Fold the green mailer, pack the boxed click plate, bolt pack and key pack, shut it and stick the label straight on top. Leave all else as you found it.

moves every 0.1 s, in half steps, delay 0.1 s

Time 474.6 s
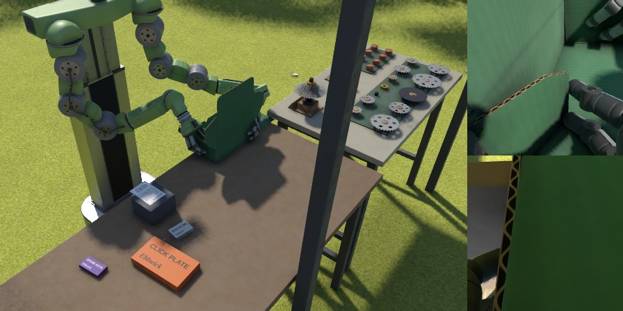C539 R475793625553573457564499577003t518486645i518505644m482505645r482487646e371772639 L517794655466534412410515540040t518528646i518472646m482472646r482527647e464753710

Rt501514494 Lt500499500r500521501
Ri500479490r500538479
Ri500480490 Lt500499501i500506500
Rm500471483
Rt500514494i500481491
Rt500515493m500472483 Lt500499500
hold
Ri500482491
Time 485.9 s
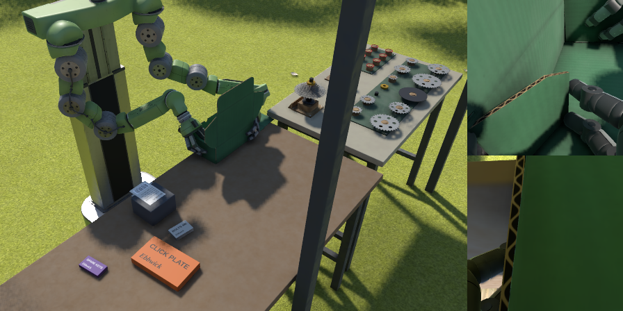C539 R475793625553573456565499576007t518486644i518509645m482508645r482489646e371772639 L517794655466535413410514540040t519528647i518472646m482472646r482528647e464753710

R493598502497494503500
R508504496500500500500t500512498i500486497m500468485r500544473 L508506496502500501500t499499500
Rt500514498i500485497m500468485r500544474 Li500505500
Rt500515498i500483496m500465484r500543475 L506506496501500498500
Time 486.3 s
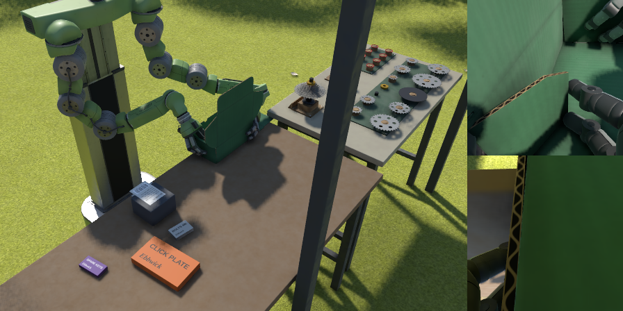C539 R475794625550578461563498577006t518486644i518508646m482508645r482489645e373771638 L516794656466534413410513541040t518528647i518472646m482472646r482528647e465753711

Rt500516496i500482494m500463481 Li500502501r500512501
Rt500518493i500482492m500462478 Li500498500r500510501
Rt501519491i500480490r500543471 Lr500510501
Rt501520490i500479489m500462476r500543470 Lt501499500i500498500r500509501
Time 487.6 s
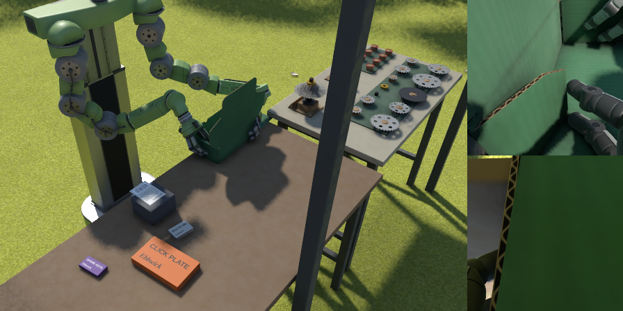C539 R476794624552575458564499577003t518488645i518507647m482508648r482490648e371771639 L518794656466535413409513540040t518527646i518471647m482472646r482532647e464753711

Rt500531480i500470480 Lr500499501
Rt500532479i500468479 Lt500500501i500502500
Rt500532478i500467478 Lr500498501
Ri500466477 Lr500497500
Ri500466476
Ri500465475 Lr500496500
Ri500464474 Lr500495500
Ri500463473 Lr500495499
Rt500532477i500462472 Lt500500499r500494499
hold
Lr500493499
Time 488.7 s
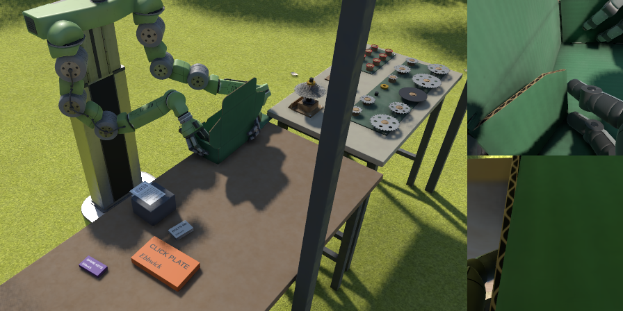C539 R476794624552575458564499577002t518488645i518507647m482508648r482490648e372771639 L518794656466535413410513541040t518528647i518472647m482472646r482531647e465752711

hold
Lr500492498
Lr500492498
Lr500493498
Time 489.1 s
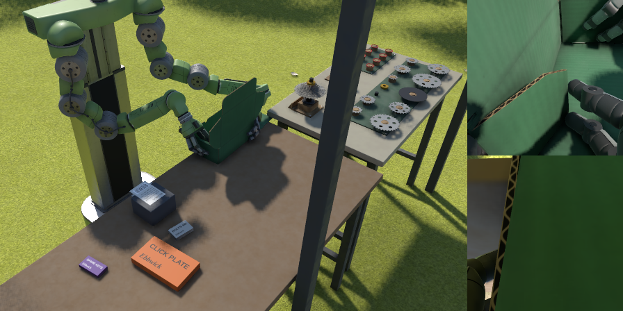C539 R476794624552575458564499577002t518488645i518507647m482508648r482490648e372771639 L518794656466535413410513541040t518528646i518472647m482472646r482528646e465752711

Lr500494499
L496504499
hold
Lr500496500
Lr500497500
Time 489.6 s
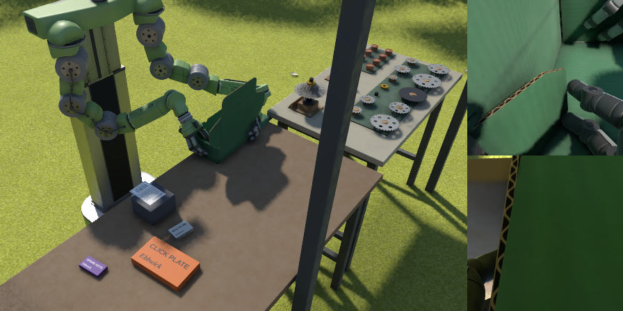C539 R476794624552574458564499577002t518488645i518507647m482508648r482490648e371771639 L518794656466535413410513541040t518528646i518472647m482472646r482526646e464753711

Lr500498500
hold
Rt501533477 Lr500499500
hold
Lr500500501
Li500502500
Lr500501501
hold
hold
Lr500502500
hold
Lr500503500
Li500501499r500503501
hold
Rt500533477 Lr500504501
Li500500501
hold
hold
Lr500505502
hold
Li500501500r500506502
hold
hold
Lr500507501
Li500500499
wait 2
Lr500508502
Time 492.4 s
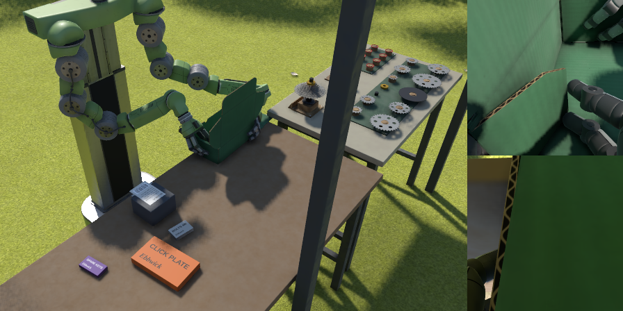C539 R476794624552575458564499577002t518488645i518507647m482508648r482490648e371771639 L518794656466535413410514540040t518528646i518472646m482472646r482526646e464753711

Li500501500
hold
hold
Li500501501r500509502
hold
Lt500500501
Lr500509502
hold
hold
Lr500510502
hold
hold
Li500500499
hold
Lr500510501
hold
hold
Rt500533477
Rt500533476
Li500500501
hold
hold
hold
Lr500510502
Lt500499499
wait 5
Li500501500
Li500502499
hold
Rt500533477
Lt500498500
hold
Li500499500
hold
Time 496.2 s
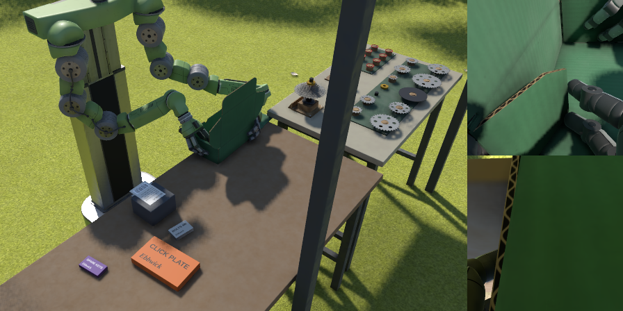C539 R476794624552575458564499577002t518488645i518507647m482508648r482490648e371771639 L518794656466535412410514540040t518528647i518472646m482472646r482528647e464753711

hold
L494508500
L494510500497500501500i500500501
L496514501497500503500
L496518501497502503500
Rt501533477 L494522500497502503500r500510502
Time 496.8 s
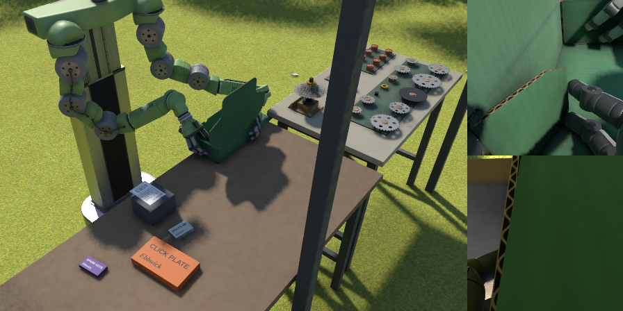C539 R476794624552575458564499577002t518488645i518507647m482508648r482490648e371771639 L518794656466533412409513540040t518528647i518472647m482472646r482528646e465753711

L494524500
L494524500497500501500
hold
hold
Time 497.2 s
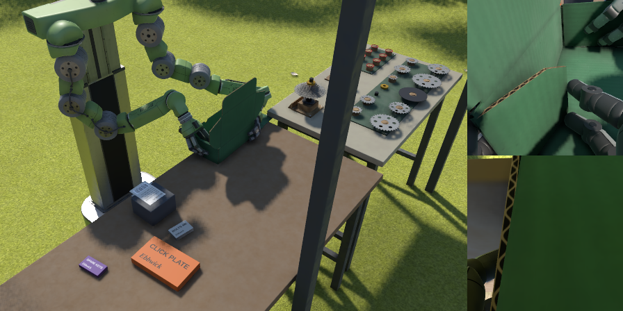C539 R476794624552574458564499577002t518488645i518507647m482508648r482490648e372771639 L518794656465529411409512539040t518528647i518472647m482472646r482528646e467752711

hold
hold
Lr500509502
Rt500533477
R502502501500500500500 Lt500499499
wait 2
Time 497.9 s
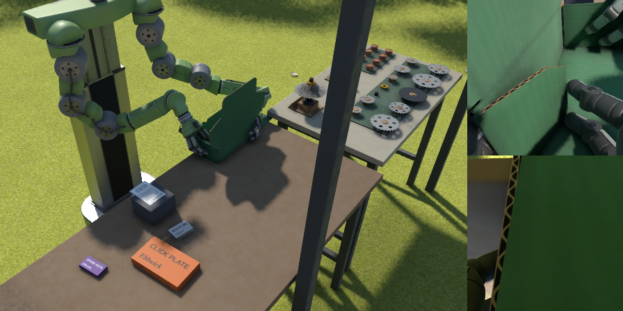C539 R476794624551575458564499577002t518488645i518507647m482508648r482490648e372771639 L518794656465529411409512539040t518527646i518472647m482472646r482528646e467752711

hold
R503502499500500500500
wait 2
Lt500500501r500509503
hold
Rm500459471 Lr500508503
Rt500528479i500466474m500464473r500538472
Rt500523481i500471477m500469476r500533475
Rt500522482i500473479m500471478r500532476
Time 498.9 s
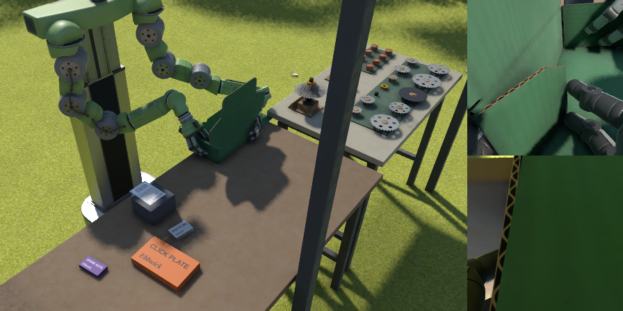C539 R476794624551575458563500577002t518488645i518507647m482508647r482490648e372771639 L518794656465529411409512539040t518528647i518472647m482472646r482528647e467752711

R500500500t500521483i500474480r500531477
Rt500521485i500475482m500472481r500531479 Lr500508502
Rt500520486i500476482
Rt501519488i500476484m500473482 Lt500500499
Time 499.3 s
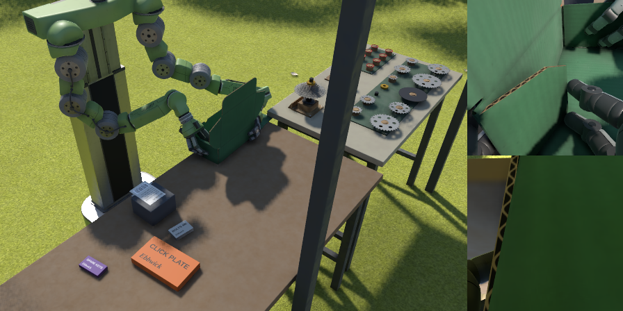C539 R476794624551576459564500577003t518488642i518507644m482508645r482489646e373771639 L518794656465529411409512539040t518528647i518472647m482472646r482528647e467752711

Ri500477484
Rt501518490
Rt500517490i500478485m500473483 Lr500507501
Rt500516491i500478486 Lt500499500
Rt500516492i500479486m500474484r500530480
Rt500515493i500479487
Rt500514493i500480487 Lt500499500
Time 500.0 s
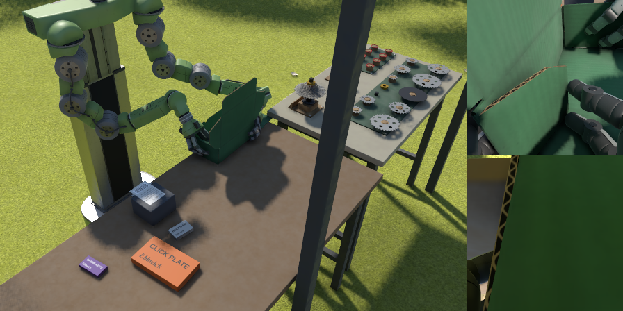C539 R476794624550576458564500577004t518488643i518507644m482508645r482490646e373771639 L518794656465529411409511539040t518528646i518472647m482472646r482529646e467752711

Rt500513494i500481488m500475485
Lr500506502
Rt500512495i500482489m500475486 Lt500499500
Rt500511495
Rt500510496i500483490m500476486
hold
Rt500509497i500484491m500476487
Rt500508497i500485491 Lr500506502
Rt500507497i500485492
Ri500486492m500477487
Rt500506497 Lr500505502
Rt500505498i500487493m500477488r500529481 Lr500505503
Rm500478488 Lt500499501
Rt500504498i500488494
Rt500503498m500478489
Ri500489495
Rt500502499i500490495m500479489 Lt500500499
Rt500502499
Ri500491496 Lr500505501
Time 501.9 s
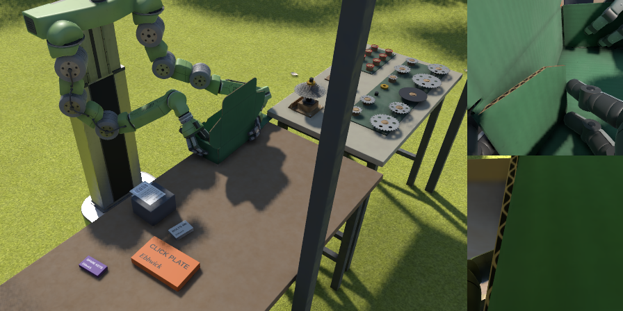C539 R476794624551576459564499577006t518486643i518508644m482509645r482490646e373771639 L518794656465529411409511539039t518527647i518472647m482472646r482528647e467752711

Rt500501499m500480490
Ri500492496
Rt500501500i500492497
Rt500501500i500493497
Rt501500500m500481490 Lt501500500
Rt500499500i500494497
Rm500481491
Ri500495498
Ri500496498m500482491r500528481 Lt499500500
hold
Ri500497498
hold
hold
Ri500498499m500483491
Rm500483492
Ri500498500
Ri500498500
Ri500499500
Rm500484492
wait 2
Ri500499500r500527482 Lr500504502
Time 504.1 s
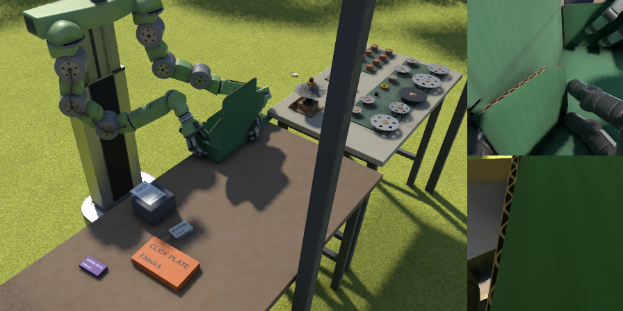C539 R476794624550576458564499577009t518485644i518510646m482510646r482490645e373771639 L518794656465529411409511539040t518528647i518472647m482472646r482528646e467752711

Ri500500501
hold
Rm500485493
Ri500500499
hold
Ri500501499
hold
Rm500485493
hold
Rr500526483
hold
Rm500486493
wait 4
Rm500486494
Rr500525484
hold
R501502503
R499510504498498493500
R499518504497498490500
R499524504496498492500 Lr500505502
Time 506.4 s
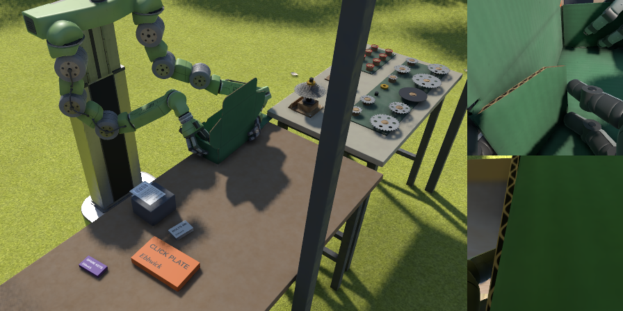C539 R476794624551575458564499576010t518485644i518511645m482510646r482490645e372771639 L518794656465529411409512539040t518528647i518472647m482472646r482528646e467752711

R497528503494498492500
Rm500487494 Li500500499
hold
hold
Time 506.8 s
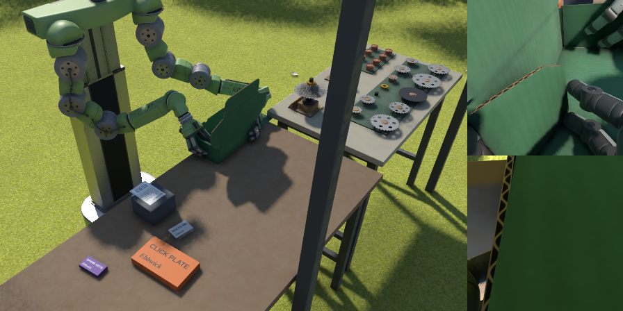C539 R476794624551575458565498576010t518485644i518511645m482510646r482490645e372771639 L518794656465529411409512539040t518528647i518472647m482472646r482527646e467752711

Rr500525485
hold
hold
Rm500488494 Lr500506502
hold
Rm500488495
Rr500525486 Li500501501
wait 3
Rm500488495
Lr500507502
hold
hold
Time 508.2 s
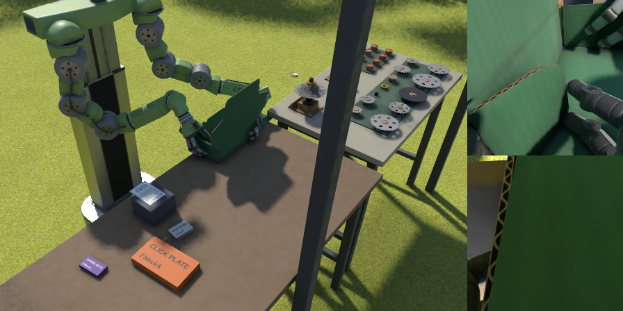C539 R476794624551575458565498576010t518485644i518511645m482510646r482490645e372771639 L518794656465529411409512539040t518528647i518472647m482472646r482528646e467752711

hold
Rm500489495 Li500501499
hold
Rr500525486
Rr500525487
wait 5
Rr500524487 Li500500501
hold
L494524498500502494500
L492522497497502490500
R497530503m500490495 L492524497495502490500
R497534503492496491500m500490496 L492524499495502490500
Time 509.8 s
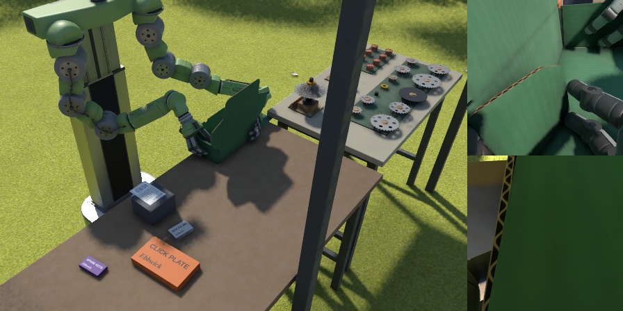C539 R476794624551575458565498576010t518485644i518511645m482510646r482490645e372771639 L518794656465529411409514540040t518528647i518472647m482472646r482528646e467752711

R497538503491496490500 L492524497495500490500
R497542503491496489500 Li500500499
R497546503491496489500
R497550503489496488500
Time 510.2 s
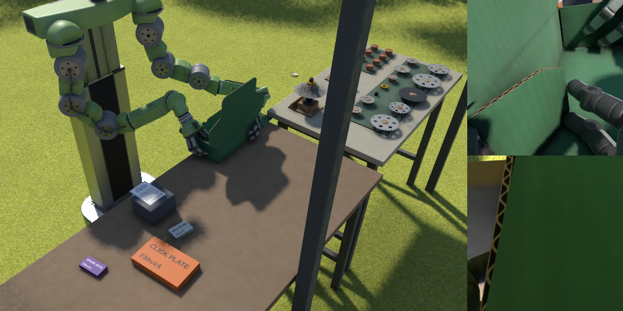C539 R476794624552574458565498576011t518485644i518511645m482510646r482489646e372771639 L518794656467527410410518539040t518528647i518472647m482472646r482528646e466753711

Rm500491496 Lr500507503
Li500501500
L495524496499502496500
hold
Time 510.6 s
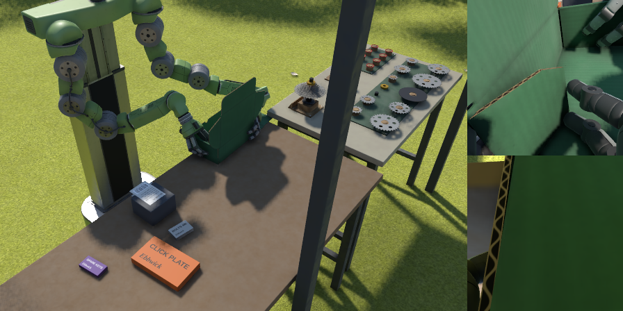C539 R476795625552574458565498576011t518484644i518511645m482509646r482489646e372771639 L518794656467528410410519539041t518528647i518472646m482472646r482527647e466753711

Rm500492496r500525487 Lr500508502
Rt500500501
hold
R496548501m500493497 Li500501501
hold
Lr500509502
Rt500500499r500526487
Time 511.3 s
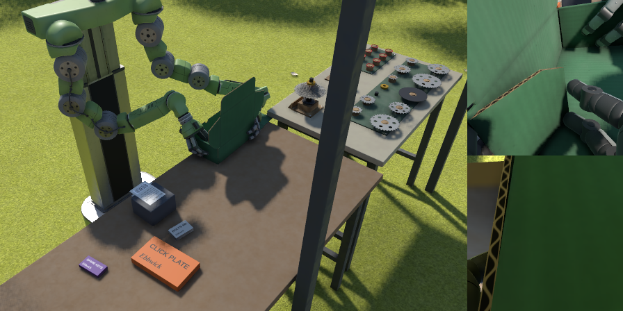C539 R476795625552574458565497576011t518484645i518511645m482509646r482489646e372771639 L518794656466527410410519539040t518528647i518472647m482472646r482527647e466753711

hold
hold
Rm500494498
Li500501499
Rm500494497
Li500501499
hold
Li500501500
Rm500495498 Lr500510501
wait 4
Rr500526486
Lr500510502
Li500500501
Rm500496498 Lr500510503
hold
Rr500527486
R497534501491498490500
R497518501494498494500t500509499i500491500m500487497r500535483
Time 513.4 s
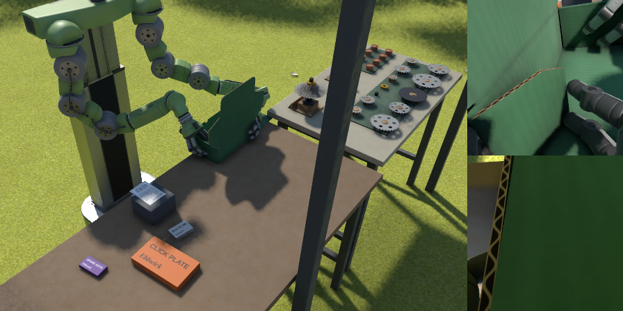C539 R476795625552574458565497576011t518484644i518511645m482510646r482489645e372771639 L518794656467527410410519539040t518528647i518472647m482472646r482528646e466753711

R499510502494498492500t500503499i500497500m500491497r500530484 Li500501499
R501506504494496492500t500501500i500499500r500528485
R503506505496496492500t500499500r500527484
Rm500489496 Lr500509502
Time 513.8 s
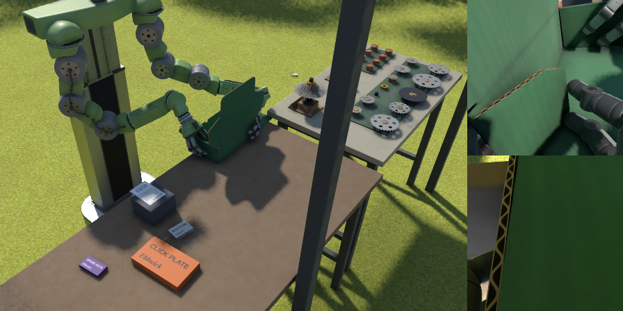C539 R476794624551574457566498575008t518486644i518510646m482512647r482492646e372771639 L518794656467527410410519539040t518528647i518473646m482472646r482528647e466753711

Ri500498499m500488495r500527483
Rm500487495 Li500499500
Rm500487494
Rt500507499i500490498m500478492r500534480 L494524498503500497500t500498500i500501500m500501500r500502501
Rt500503500i500493498m500481493r500531481 L498518499510494501500t500493498i500510498m500510498r500490498
Rt500502499i500493498m500481492r500531480 L501512503519490506500t500485496i500521494m500520494r500479494
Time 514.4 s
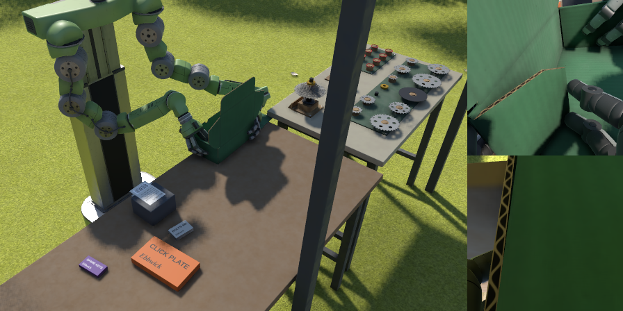C539 R476794624552574457566498575007t518487644i518510646m482511647r482492646e372771639 L518794656467528410410519539040t518528647i518472646m482472646r482528647e466753711

Ri500493497m500480491 L506502506526486511500t500477491i500531487m500531487r500467486
Rt500503498m500479490r500532479 L508494507528486512500t500477490i500534483m500533484r500464483
Ri500492496m500477489r500531479 L507486504524488510500t500489495i500518492m500517492r500483492
Rt500504498m500476488 L506484502516496508500t500495498i500508497m500510496r500491496
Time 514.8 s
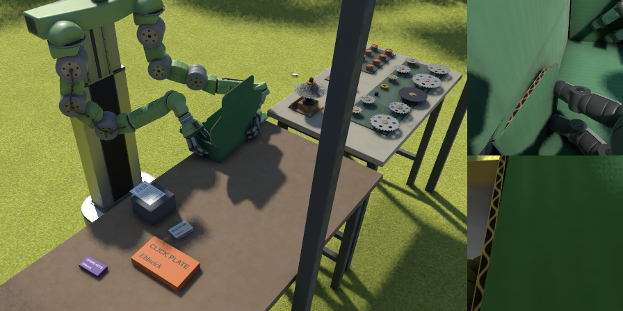C539 R477794625553573458565497576006t518487644i518509646m482512648r482492646e371772639 L519795657472542414406503533008t518514642i518490641m482489642r482511641e461752711

Ri500491496m500475488 L505490497509504503500t500496499i500506498r500492497
Rm500474487r500531479 L504496493504510501500t500490496i500512494m500516491r500487494
R494508498t500504499i500490496m500473486r500532478 L503498492502510501500t500486494i500516492m500520489r500483492
Ri500490495m500472485 L503496497500506500500t500489495i500512494m500517491r500487494
